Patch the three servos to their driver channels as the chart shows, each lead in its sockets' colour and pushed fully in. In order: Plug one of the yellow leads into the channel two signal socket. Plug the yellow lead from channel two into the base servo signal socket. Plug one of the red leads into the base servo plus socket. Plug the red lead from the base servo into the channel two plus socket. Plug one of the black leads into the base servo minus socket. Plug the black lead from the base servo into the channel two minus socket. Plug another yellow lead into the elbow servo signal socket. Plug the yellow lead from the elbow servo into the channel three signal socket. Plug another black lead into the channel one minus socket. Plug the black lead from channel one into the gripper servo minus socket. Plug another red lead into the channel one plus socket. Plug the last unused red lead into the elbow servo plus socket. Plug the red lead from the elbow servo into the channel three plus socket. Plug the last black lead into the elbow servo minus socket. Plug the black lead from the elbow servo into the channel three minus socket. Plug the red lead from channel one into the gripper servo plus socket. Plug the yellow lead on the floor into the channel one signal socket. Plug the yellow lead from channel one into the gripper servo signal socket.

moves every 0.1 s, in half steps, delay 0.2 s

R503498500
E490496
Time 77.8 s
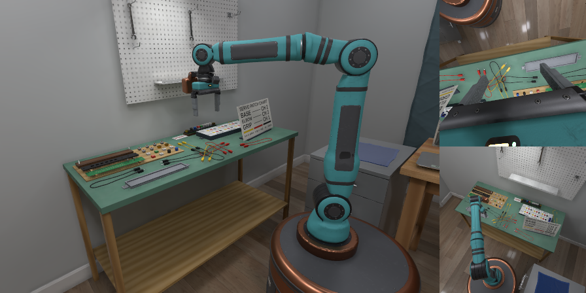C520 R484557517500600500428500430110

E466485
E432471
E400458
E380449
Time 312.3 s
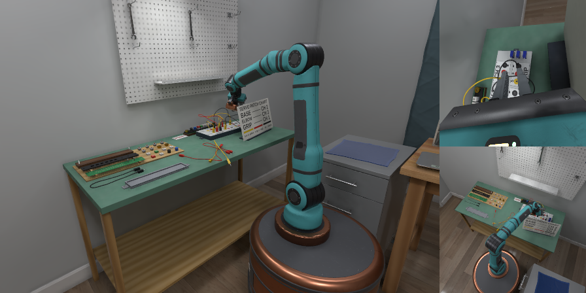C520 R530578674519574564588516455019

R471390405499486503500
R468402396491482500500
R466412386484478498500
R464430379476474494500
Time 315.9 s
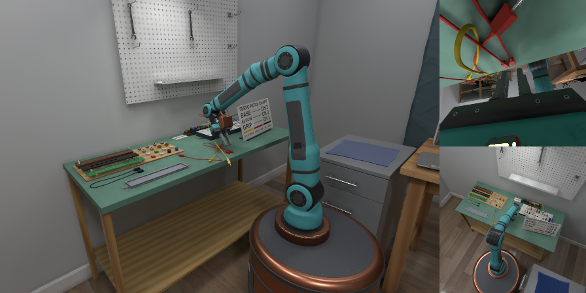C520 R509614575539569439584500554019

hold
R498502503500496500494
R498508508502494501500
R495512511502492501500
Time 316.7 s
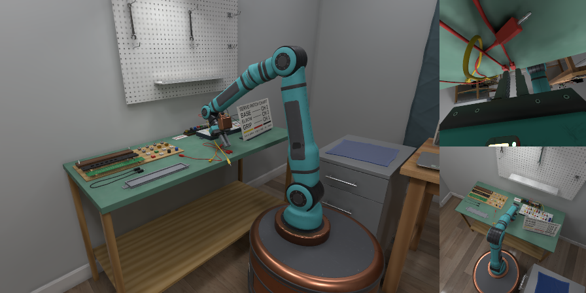C520 R508617577542570442581500558013

R499512504
R500512500
R501514498
R501514498
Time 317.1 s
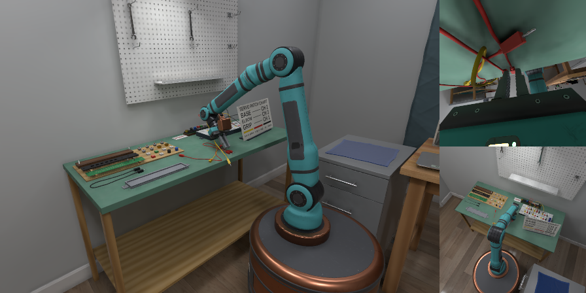C520 R507619578544569443580500560013

R503512500
hold
hold
R500500500
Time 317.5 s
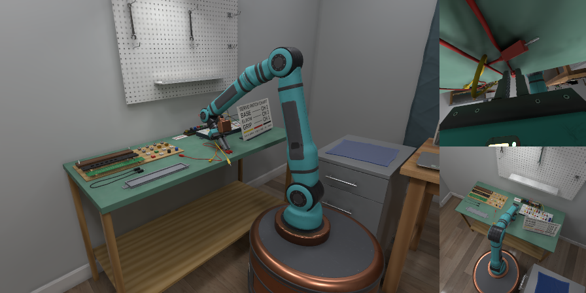C520 R507621578544569443580500560013

hold
hold
hold
R501498498500500500525
hold
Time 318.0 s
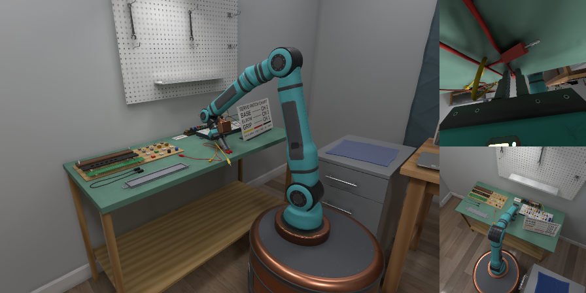C520 R507621578544569443580500560013

hold
hold
hold
hold
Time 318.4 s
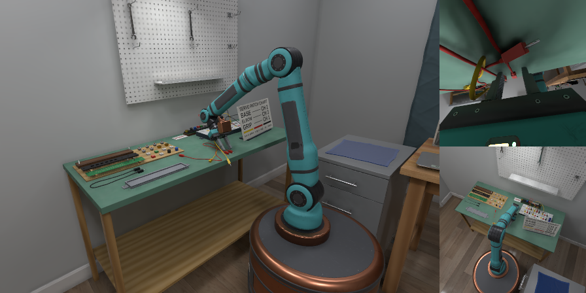C520 R507621578544569443580500560038

R503498500500500500479
hold
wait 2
R504498495
R507498490
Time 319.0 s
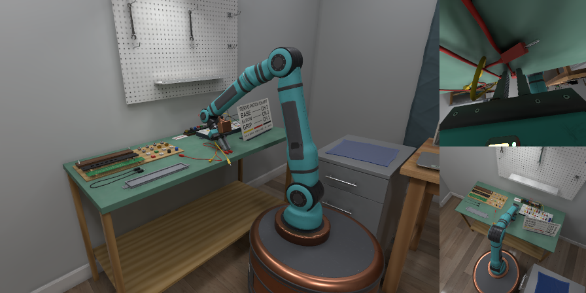C520 R507621578544569443580500560017

R512498484
R514498481500502503500
R517498480
R518498479
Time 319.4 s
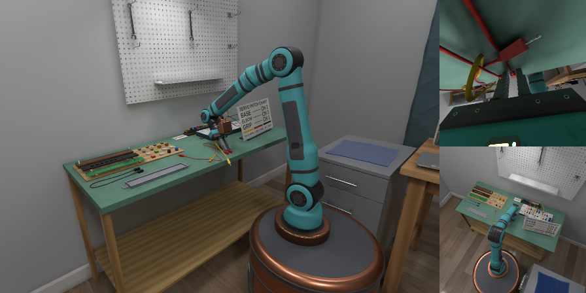C520 R509621576544569443580500560017

R516498482
hold
hold
hold
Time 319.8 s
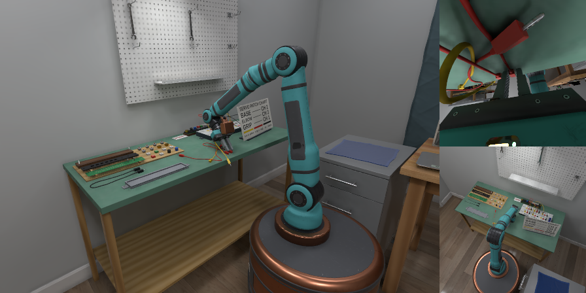C520 R511621573543570442580500560017

hold
R501498498500500500483
hold
hold
hold
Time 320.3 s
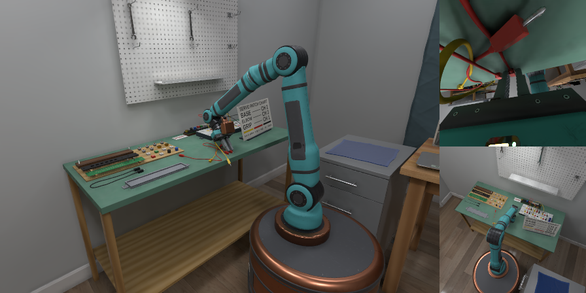C520 R511621573543570442580500560010

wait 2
R500480503503500502504
R501460506508502506500
R498436513516504512500
R498420520526504519500
R495406531534506524500
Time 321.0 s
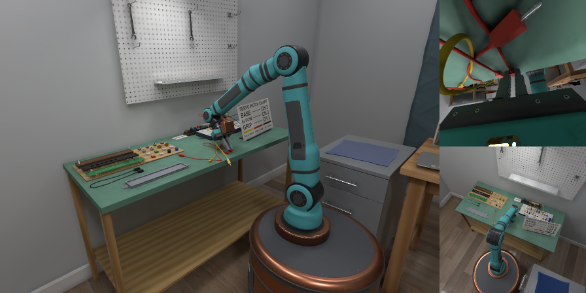C520 R511618573541572444580500559010

R494394537539508527500
R491382545541508528500
R488374550541508528500
R483366548540508526500
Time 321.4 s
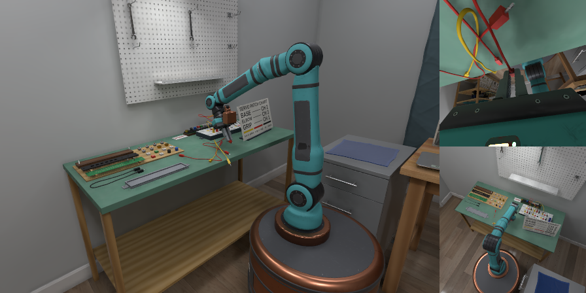C520 R510603578529585457582500557010

R478360545537510524500
R470358536534510521500
R463356529531510519500
R457358518528510516500
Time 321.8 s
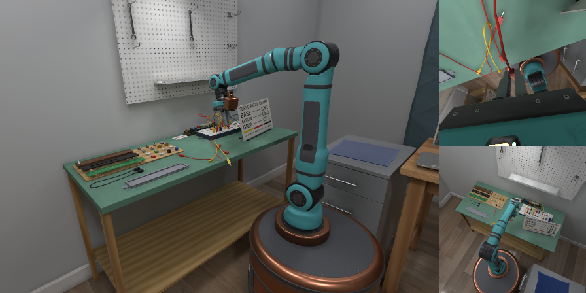C520 R507582586515596475585500552010

R449358512524510514500
R445360504521510512500
R442360498518508510500
R438362492516508508500
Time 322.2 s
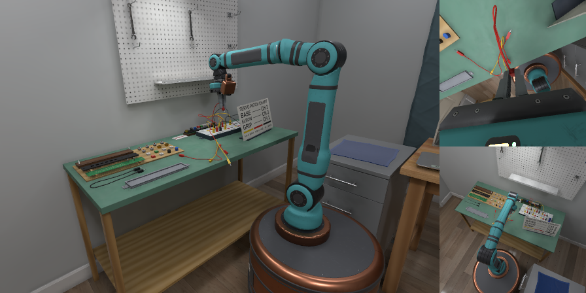C520 R500560590505599490588500548010

R435364491514508507500
R434364489513510506500
R432366489513510506500
R433366488512510508500
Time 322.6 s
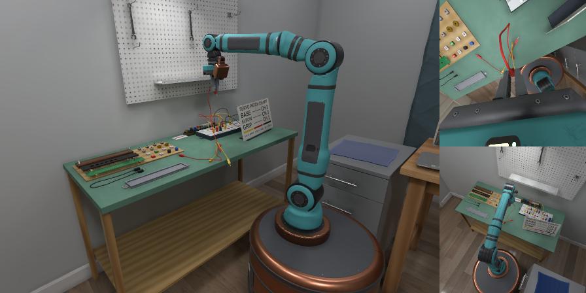C520 R490538589501600499590500544010

R431368488514508508500
R425372491515508506500
R421384491515508506500
R440420494511506505500
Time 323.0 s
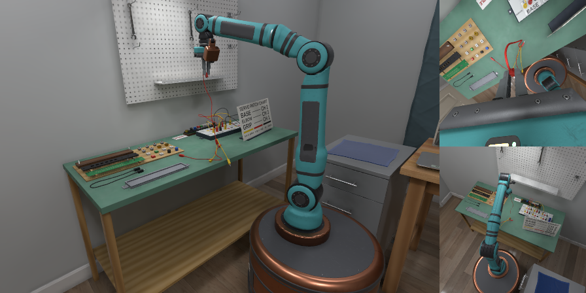C520 R479516588497600506592501539010

R465456497
hold
R498494499502500501500
hold
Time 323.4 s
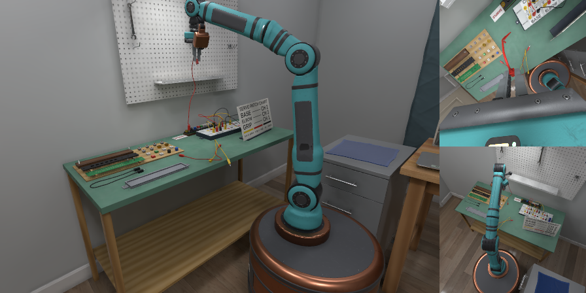C520 R469504587495599512593500536010

hold
hold
hold
R503498499
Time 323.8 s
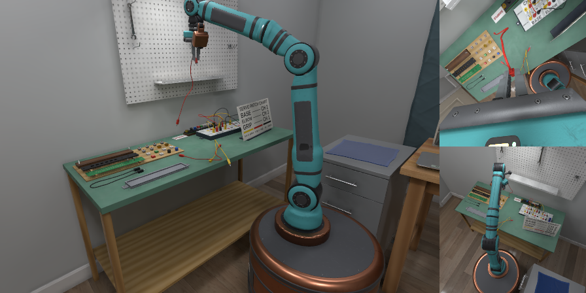C520 R469504587495599512593500536010

hold
hold
hold
hold
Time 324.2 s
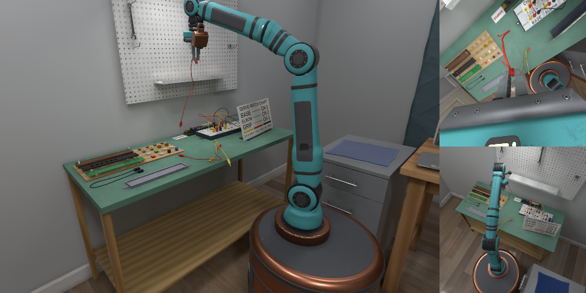C520 R469504587495599512593500536010

hold
hold
hold
hold
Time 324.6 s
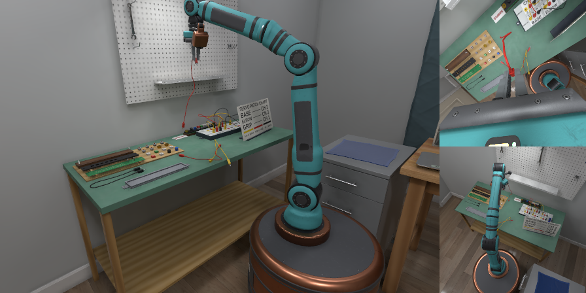C520 R469504587495599512593500536010

hold
hold
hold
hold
